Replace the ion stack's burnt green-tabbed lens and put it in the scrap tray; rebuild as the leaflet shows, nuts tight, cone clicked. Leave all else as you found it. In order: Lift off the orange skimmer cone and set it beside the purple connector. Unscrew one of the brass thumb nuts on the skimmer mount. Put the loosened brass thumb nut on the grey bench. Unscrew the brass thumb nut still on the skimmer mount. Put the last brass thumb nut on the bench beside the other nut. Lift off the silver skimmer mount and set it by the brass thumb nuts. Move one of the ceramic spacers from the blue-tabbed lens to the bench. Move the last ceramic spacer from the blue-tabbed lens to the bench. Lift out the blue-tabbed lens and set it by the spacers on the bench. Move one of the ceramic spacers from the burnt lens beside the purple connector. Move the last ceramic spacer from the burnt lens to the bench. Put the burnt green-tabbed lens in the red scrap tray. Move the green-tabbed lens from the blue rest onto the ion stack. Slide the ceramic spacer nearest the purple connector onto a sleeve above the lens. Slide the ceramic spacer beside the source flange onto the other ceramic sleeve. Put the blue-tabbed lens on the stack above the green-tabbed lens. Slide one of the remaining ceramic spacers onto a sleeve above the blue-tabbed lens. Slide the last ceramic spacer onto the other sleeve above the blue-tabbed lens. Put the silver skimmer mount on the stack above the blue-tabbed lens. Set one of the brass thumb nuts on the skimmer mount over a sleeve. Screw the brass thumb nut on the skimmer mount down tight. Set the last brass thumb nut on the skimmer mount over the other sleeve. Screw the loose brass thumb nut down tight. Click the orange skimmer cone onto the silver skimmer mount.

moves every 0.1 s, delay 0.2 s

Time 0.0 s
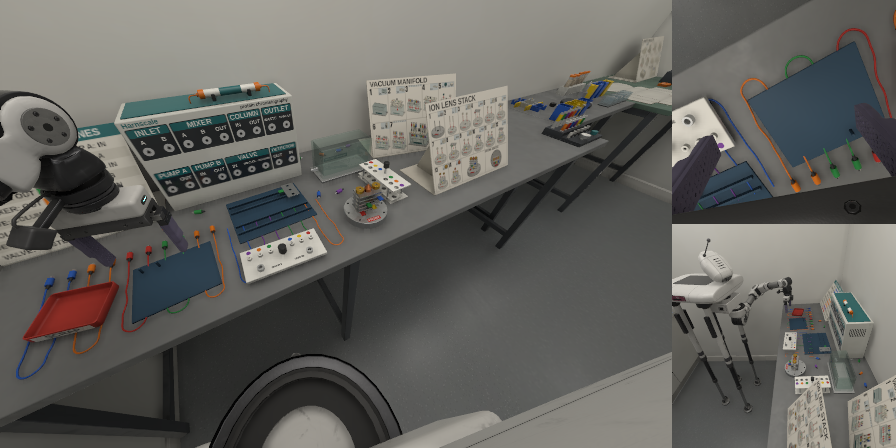C545 R416582314499600500403499474110e411555228

hold
B504497500
B515490500
B530481499
B541475499
B544472499
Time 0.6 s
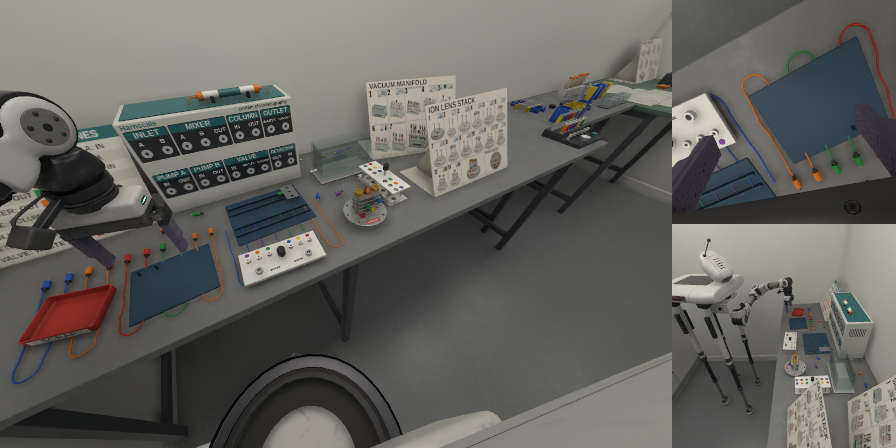C545 R416582314500600500403500474110e411555229

B539475499
B528482499
B513492500
hold
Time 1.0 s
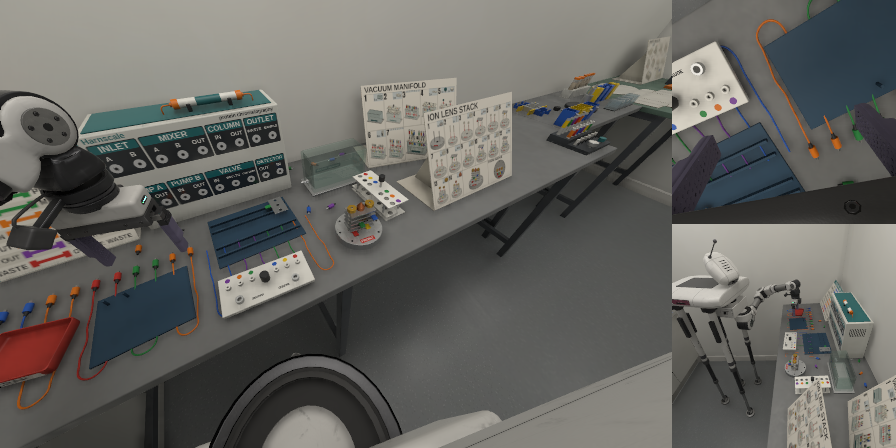C545 R416582313499600500403499474110e411555227

hold
hold
hold
hold
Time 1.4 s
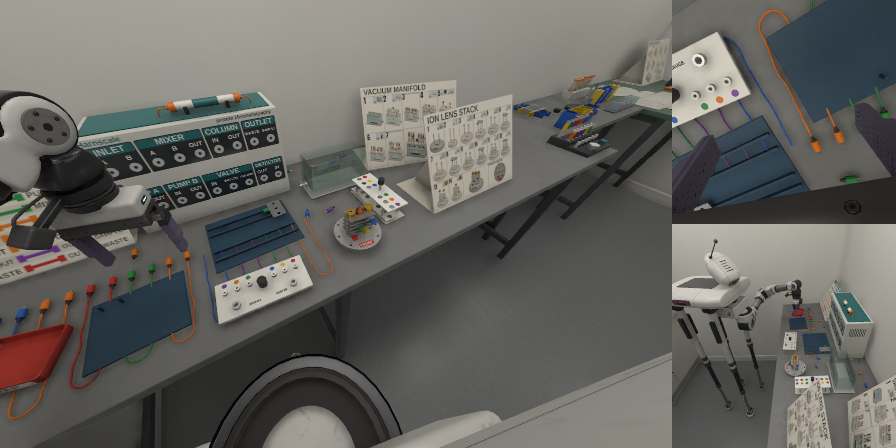C545 R416582314499600500403499474110e411555228

hold
R505498502e501495501
R511497506500500500460e504485502
R525497512500498500460e506476507
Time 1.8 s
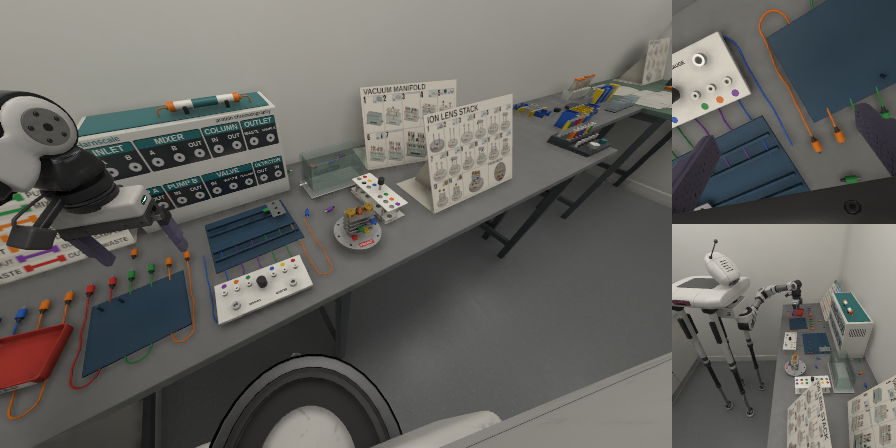C545 R416581314500600500403500474110e411554228

R537498517500494500460e504478515
R547499522500485500500e504477522
R550500524500476500500e505475526
R551500524500471499460e505479531
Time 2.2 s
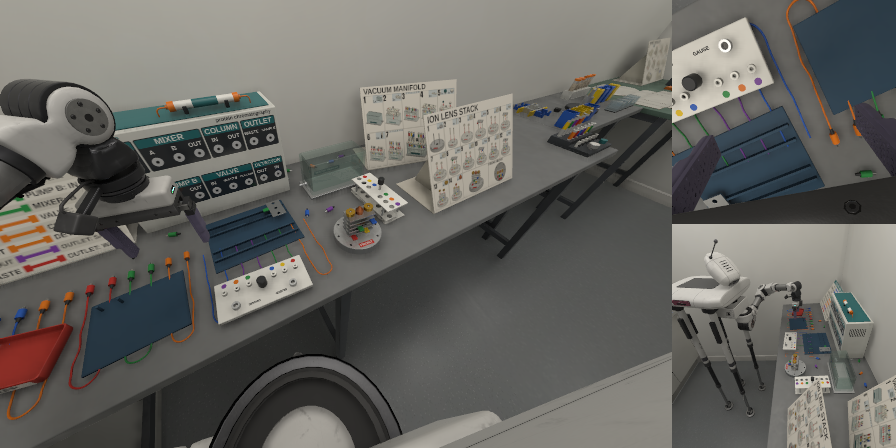C545 R432581321499600500408499461100e413545233

R551500524500470499460e505483535
R551500525500470499460e503491540
R551500525500470500468e502497545
R551500525500470500500e503500548
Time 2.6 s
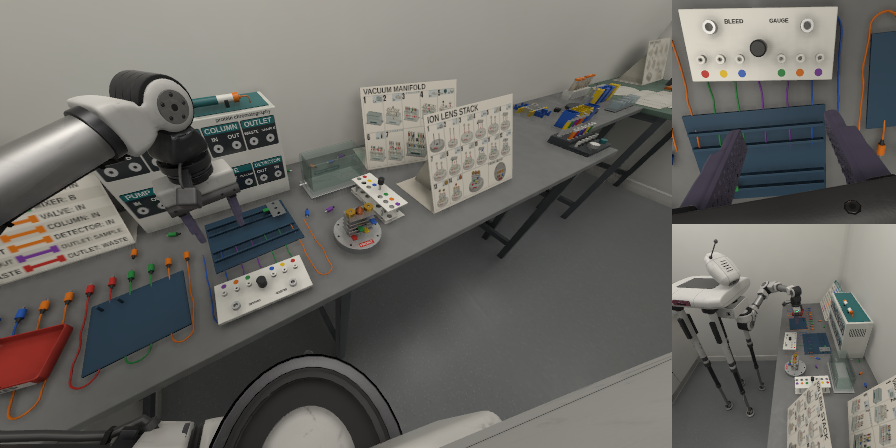C545 R453580331499600499432499427043e415537247

R551500524500469500500e506501549
R551500525500469499500e509502551
R551500525501470499500e513501551
R551500525501470500500e517502552
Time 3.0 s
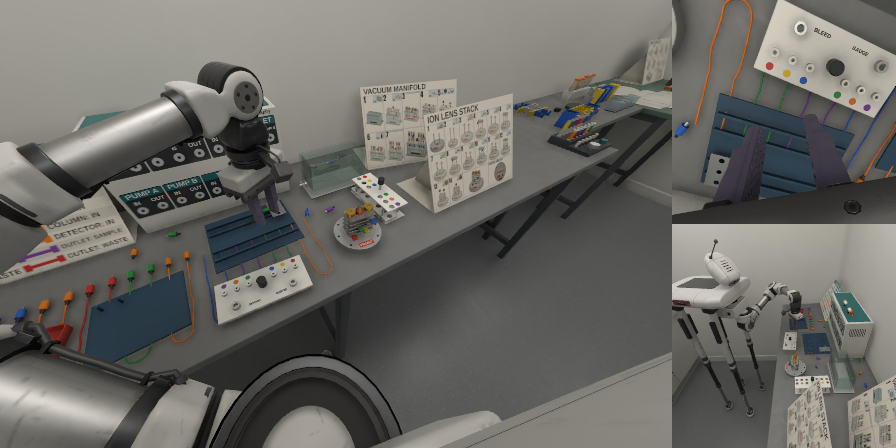C545 R474581341500600499468499405032e418537267

R551500524500469500500e520504552
R551500524500469500500e525501549
R550500525500470500500e528500547
R550501524500470500500e531500544
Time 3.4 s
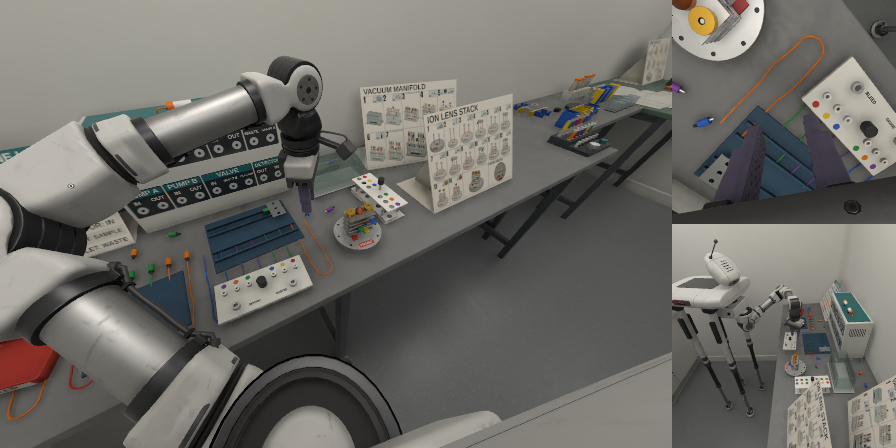C545 R494580350500600500510500400032e426538288

R549502524501472500500e531504542
R541508520501481500500e526511537
R531513514e520512528
R517515508500498499500
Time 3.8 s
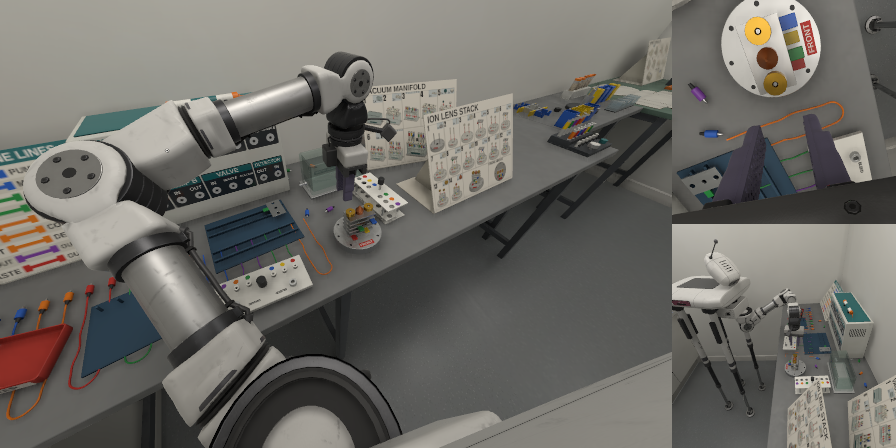C545 R513583359500600500541500409032e438539306

R507512503
R501507501
R499503500
hold
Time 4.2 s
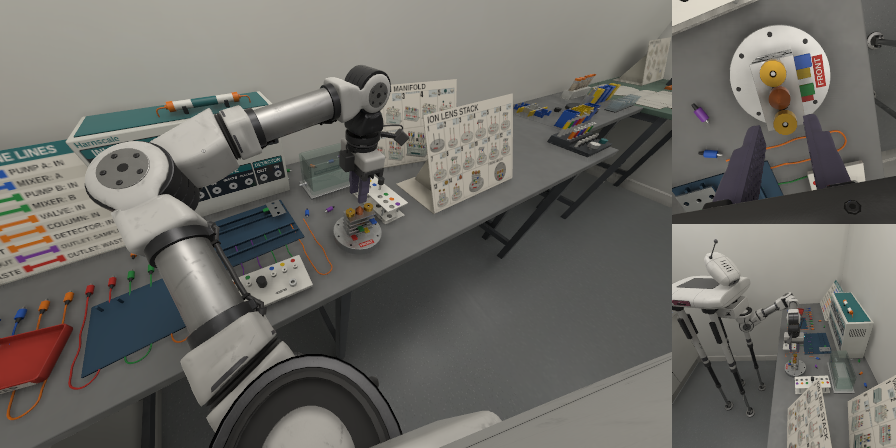C545 R516587360500600500541500409032e441542310

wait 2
R503501502
R506503503
R507510503
R505516503501501500500
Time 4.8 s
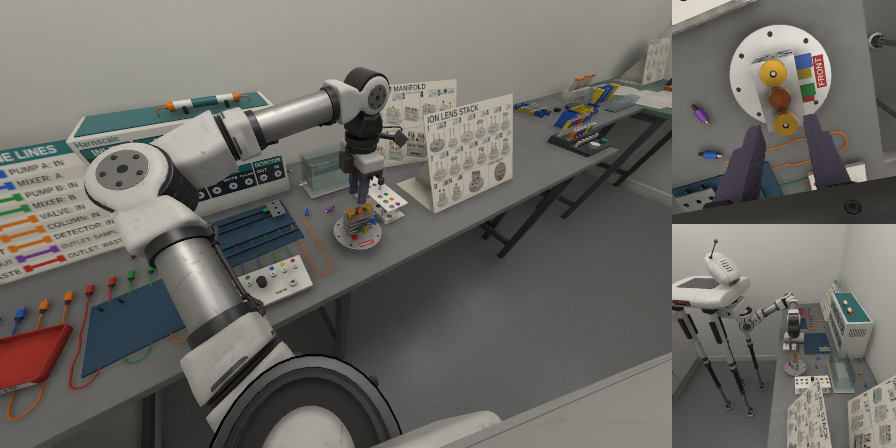C545 R517587361500600500541500409032e442542310

R502519502
R500518501
R500517500
R500516500
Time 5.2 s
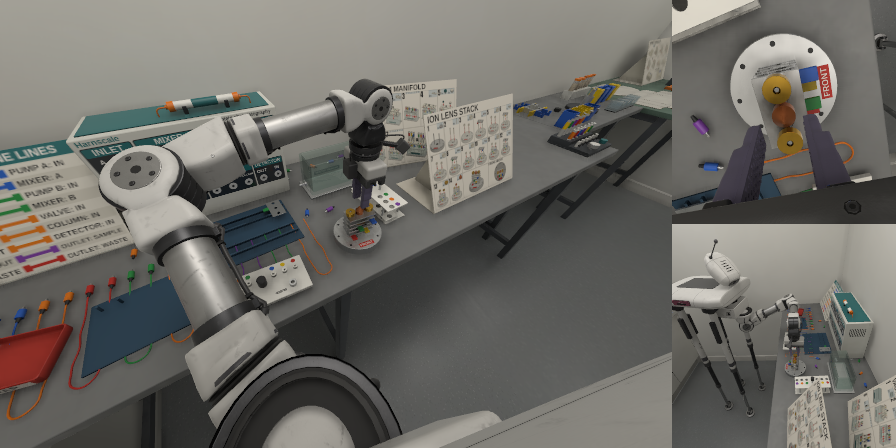C545 R518593362500600501540501408032e442545312

R500513500
R500509500
R500505500
hold
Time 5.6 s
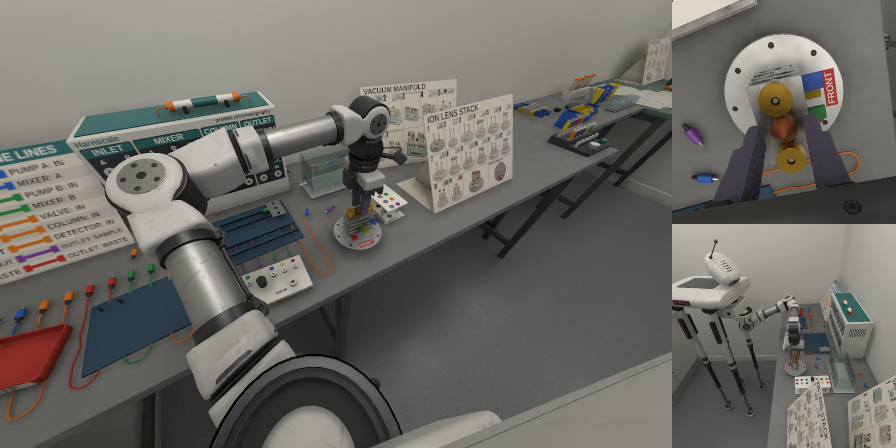C545 R518599362500600501540501408032e441548312

hold
R500500500500500500468
hold
hold
hold
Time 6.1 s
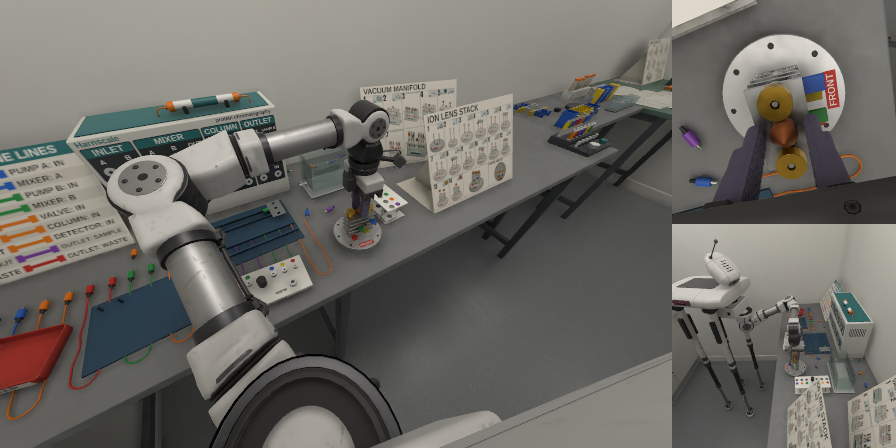C545 R518600362500600501540501408030e441548312

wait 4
R500498500
R500496500
R500494500
R500493500
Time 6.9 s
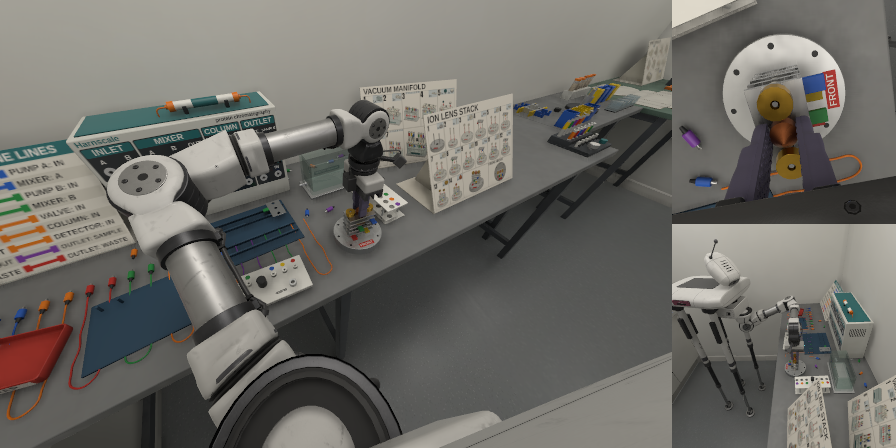C545 R518600362500600501540501408021e441548312

R500493500
R500492500
R500490500
R500488500
